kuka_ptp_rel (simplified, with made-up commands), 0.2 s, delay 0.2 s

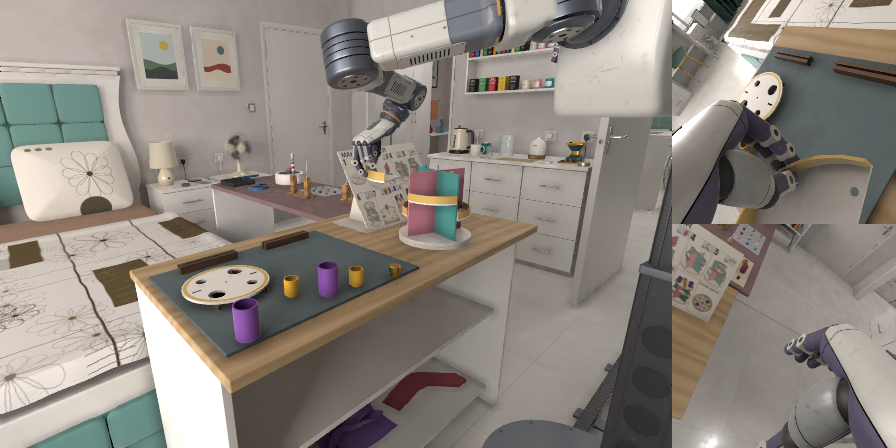R joints 107 96 -66 129 -86 92 -146, 370 -390 542, 0 0 -100, 100 0 0, 96, tips 15 -12 123, 21 106 124, 4 106 125, -13 107 122, -28 104 102. L joints 74 51 -92 114 49 -107 134, 494 293 243, 0 -1 -100, -32 -95 1, 0, tips 14 -42 124, 23 -54 125, 6 -54 125, -10 -42 56, -22 -41 51. Torso joints 857. Base. Camera -324 876 403, 82 -49 -29, -51 -86 -3

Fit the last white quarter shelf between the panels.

R: PTP_REL {A1 0.05, A2 -0.10, A3 0.08, A4 -0.05, A5 0.04, A6 0.13, A7 0.04}
L: PTP_REL {A1 2.08, A2 -4.44, A3 -0.92, A4 -0.39, A5 -1.09, A6 3.49, A7 -7.36}
L: GRIP(0.2)
